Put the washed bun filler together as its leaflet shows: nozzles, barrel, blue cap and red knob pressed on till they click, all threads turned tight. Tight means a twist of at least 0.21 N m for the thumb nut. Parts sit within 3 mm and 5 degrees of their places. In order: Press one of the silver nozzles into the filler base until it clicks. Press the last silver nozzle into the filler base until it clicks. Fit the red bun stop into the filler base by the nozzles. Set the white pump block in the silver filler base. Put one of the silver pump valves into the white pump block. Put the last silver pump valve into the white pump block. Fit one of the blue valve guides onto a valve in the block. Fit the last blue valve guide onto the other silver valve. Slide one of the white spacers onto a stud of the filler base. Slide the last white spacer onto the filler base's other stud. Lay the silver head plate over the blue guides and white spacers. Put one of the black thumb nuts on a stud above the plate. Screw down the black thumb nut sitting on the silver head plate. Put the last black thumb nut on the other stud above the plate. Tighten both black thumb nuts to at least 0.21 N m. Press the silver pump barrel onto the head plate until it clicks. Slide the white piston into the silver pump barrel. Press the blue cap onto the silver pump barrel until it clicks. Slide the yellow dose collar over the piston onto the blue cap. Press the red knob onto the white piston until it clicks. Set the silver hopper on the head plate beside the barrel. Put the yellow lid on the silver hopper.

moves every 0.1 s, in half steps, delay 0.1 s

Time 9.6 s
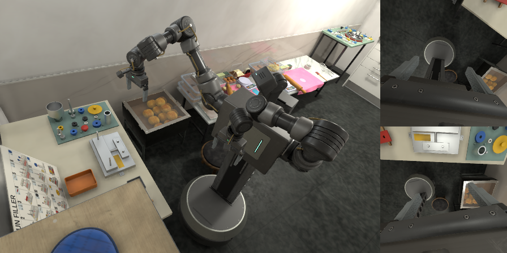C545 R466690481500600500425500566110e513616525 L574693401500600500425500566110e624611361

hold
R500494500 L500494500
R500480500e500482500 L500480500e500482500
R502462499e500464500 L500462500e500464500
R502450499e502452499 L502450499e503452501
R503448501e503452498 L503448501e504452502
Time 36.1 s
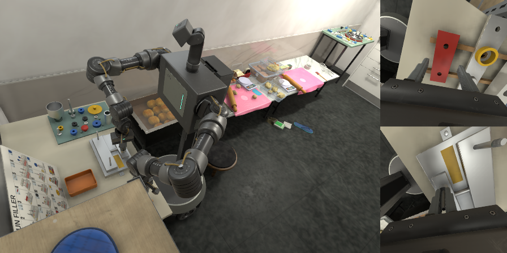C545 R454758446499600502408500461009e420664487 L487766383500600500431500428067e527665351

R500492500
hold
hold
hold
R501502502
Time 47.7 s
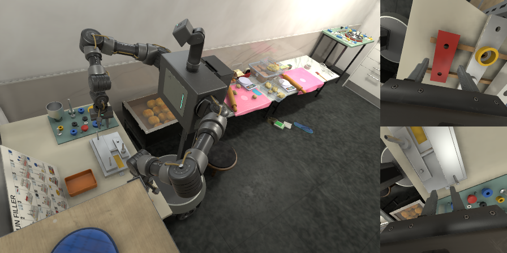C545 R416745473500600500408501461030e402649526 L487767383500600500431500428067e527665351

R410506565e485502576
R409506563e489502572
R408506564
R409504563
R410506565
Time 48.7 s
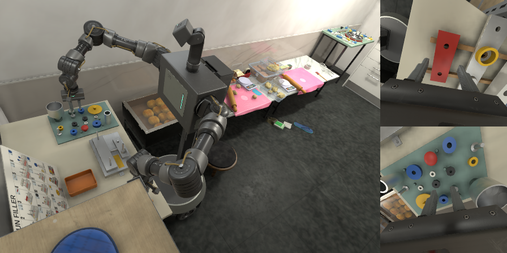C545 R371749504501600500408501461030e399654553 L487767383500600500431500428067e527665351

R457516530
R476514519
R488510507
R497506502
hold
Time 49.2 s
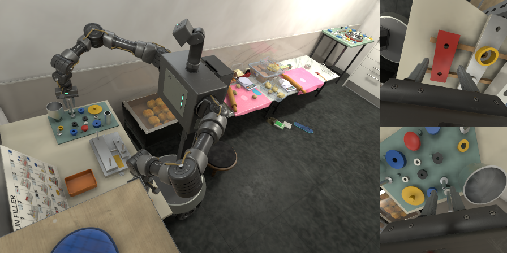C545 R365752509500600500408501461030e398657554 L487767383500600500431500428067e527665351

hold
R502504499
R500510500
R500520500
R500530500
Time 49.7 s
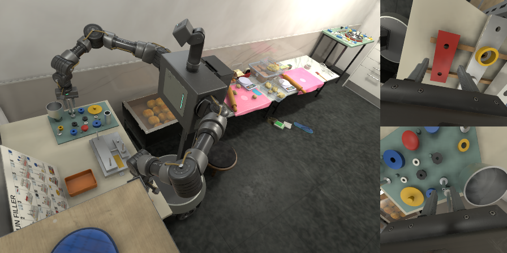C545 R365755509500600500408500461030e398659553 L487767383500600500431500428067e527665351

R502540499
R500546500
R500542500
R500536500
R502524499498500501500
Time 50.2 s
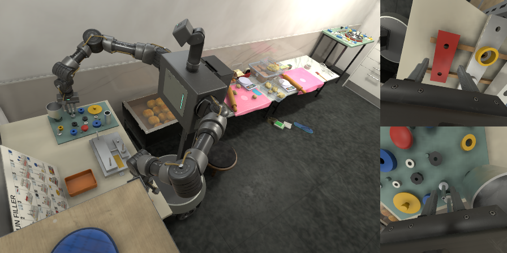C545 R365764509500600500408501461030e397665552 L487767383500600500431500428067e527665351

R501514502
R501506502
hold
hold
R500500500500500500470
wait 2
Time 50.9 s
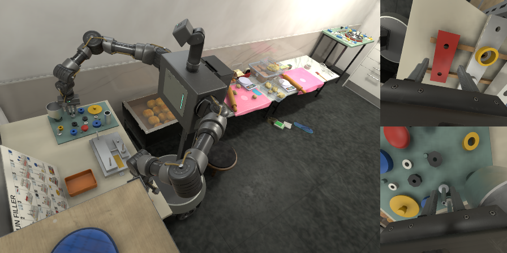C545 R365766509500600500408500461022e397667552 L487767383500600500431500428067e527665351

hold
hold
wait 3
R500492500
R502484499
R509472495
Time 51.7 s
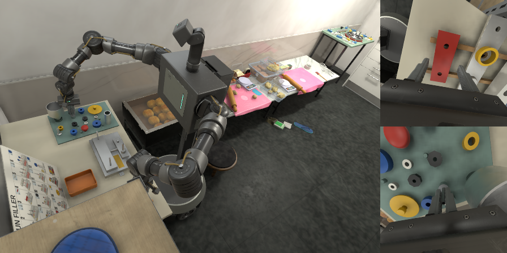C545 R365766509500600500408500461009e397666552 L487767383501600500431500428067e527665351

R517466490
R533460481
R548460472
R567466460
R581478452
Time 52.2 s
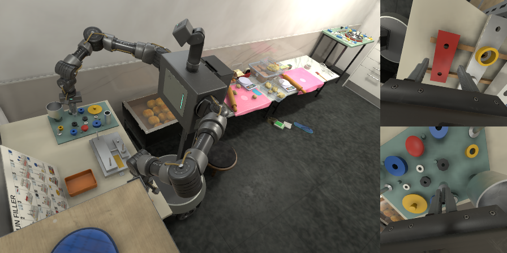C545 R375756503500600500408500461009e398660553 L487767383501600500431500428067e527665351

R591486446
R595488444
R596490446
R596490443e502492445
R595490444e506486439
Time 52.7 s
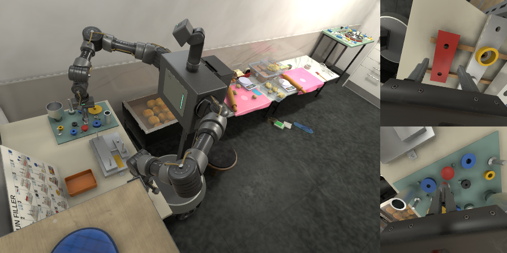C545 R399753489499600500408499461009e398659544 L487767383501600500431500428067e527665351

R596490443
R597490445
R596488443
R595490444
R595490444
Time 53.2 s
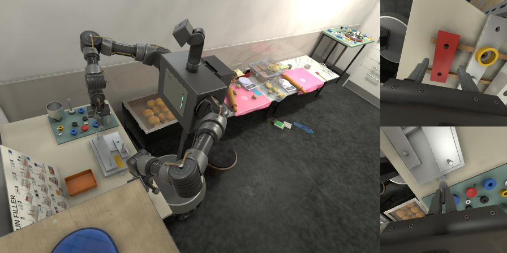C545 R421751476500600500408500461009e401657525 L487767383500600500431500428067e527665351

R588496448e527490416
R577502457e534476420
R561506466e530482436
R544508476e522496455
R524508486
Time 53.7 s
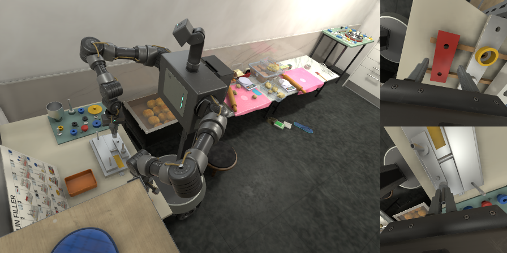C545 R441751465500600500408500461009e408655507 L487767382500600500431500428067e527665351

R510508494
R503506498
hold
hold
hold
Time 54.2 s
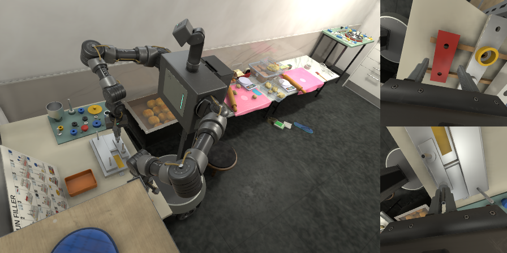C545 R443752463500600500408500461009e409656505 L487767383500600500431500428067e527665351

R498502501
R498506501
R500512500
R501516502
R501518502
R500516500
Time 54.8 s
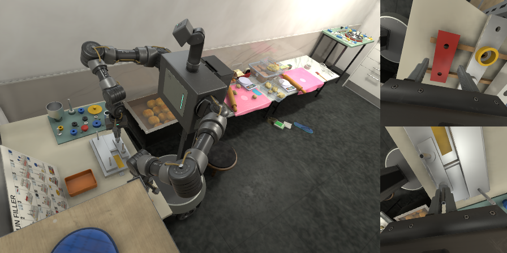C545 R443756463500600500408500461009e408658505 L487767383500600500431500428067e527665351

R499510498
R500506500
R500506500
hold
hold
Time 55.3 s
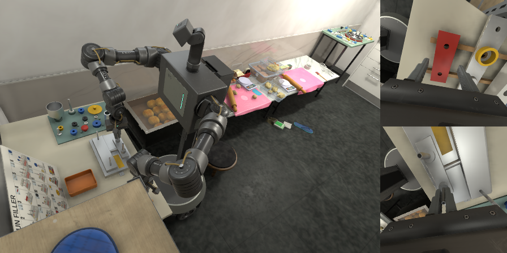C545 R443757463500600500408500461009e408659505 L487767383500600500431500428067e527665351

hold
R500506500
R500508500
R500514500
R500518500
R500520500
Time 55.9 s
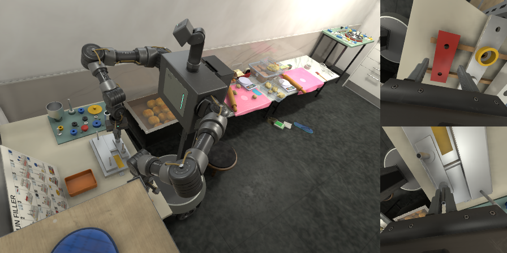C545 R443758463500600500408500461010e408660505 L487766383500600500431500428067e527665351

R500518500
hold
hold
R500510500
R500506500
R500500500
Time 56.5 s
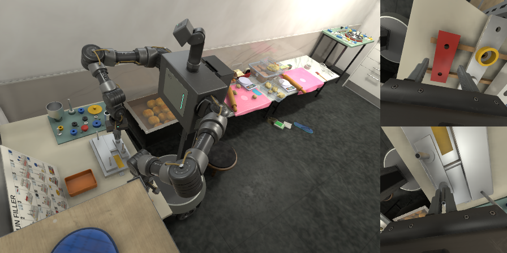C545 R443758463500600500408500461009e408661505 L487767383500600500431500428067e527665351

R500496500
hold
hold
L501504502
L501510502
L502518503
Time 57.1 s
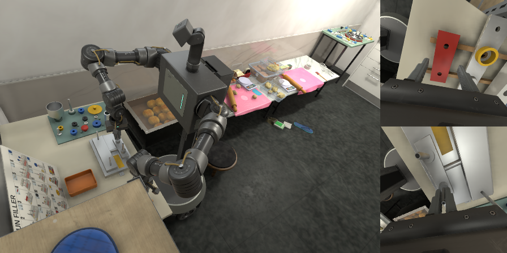C545 R443758463500600500408500461009e408661505 L487767383500600500431500428067e527665351

L504524502
L504530502
L503528501
L501522502
L501514502
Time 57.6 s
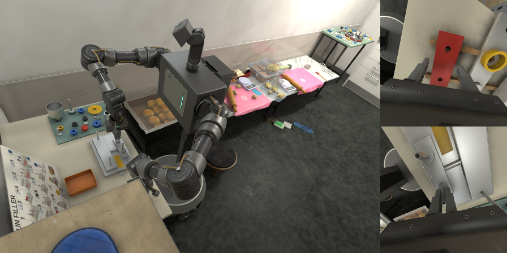C545 R443758463500600500408500461009e408661505 L487774383501600500431500428067e526670351

hold
L500502500
hold
L500500500500500500460
L501500502500500500460
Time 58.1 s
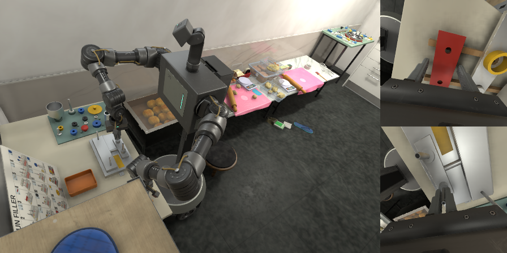C545 R443758463500600500408500461009e408661505 L487775383501600500431500428067e525671351

L501502502500500500460
L500502500500500500460
L502500499500500500460
L502500499500500500490
L502500499500500500490
L500500500500500500490
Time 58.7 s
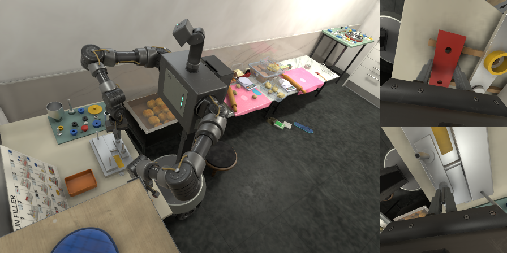C545 R443758463500600500408500461009e408661505 L487775383501600500431500428047e526671351

hold
hold
hold
hold
R500496500500500500521
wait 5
